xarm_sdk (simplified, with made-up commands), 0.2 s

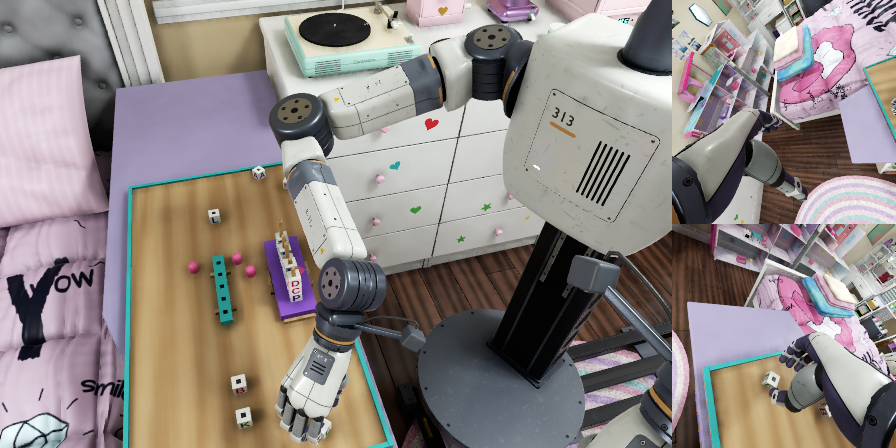R 590 -36 812, 0 0 -100, 94 35 0, 42, tips 15 18 124, 21 75 125, 4 75 125, -13 75 122, -28 78 109. L 575 244 1094, 0 0 -100, -100 0 0, 96, tips 15 12 123, 21 -106 124, 4 -106 125, -13 -107 122, -28 -104 102. Base. Camera 779 212 1546, -45 -53 -72, -77 64 1
right.set_servo_cartesian([589.9, -36.3, 811.5, -179.8, 0.2, 110.7])
right.set_gripper_position(375)
right.move_thumb(15.1, 18.0, 123.9)
right.move_index(20.7, 75.5, 125.4)
right.move_middle(4.3, 75.2, 125.2)
right.move_ring(-12.9, 75.4, 121.8)
right.move_little(-27.9, 77.6, 109.1)
left.set_servo_cartesian([575.4, 243.7, 1093.6, 180.0, 0.0, -90.0])
left.set_gripper_position(850)
left.move_thumb(15.1, 12.0, 123.1)
left.move_index(21.1, -105.7, 124.2)
left.move_middle(4.0, -106.2, 125.3)
left.move_ring(-12.5, -106.9, 121.5)
left.move_little(-28.1, -104.4, 102.2)
base.move(0.0, 0.0, 0.0)

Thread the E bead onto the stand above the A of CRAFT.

right.set_servo_cartesian([590.2, -37.8, 805.7, -180.1, 0.1, 110.6])
right.move_thumb(14.4, 18.3, 124.0)
right.move_ring(-12.9, 75.1, 121.7)
right.move_little(-28.2, 77.3, 109.0)
left.set_servo_cartesian([575.3, 244.2, 1093.4, 180.0, 0.0, -90.0])
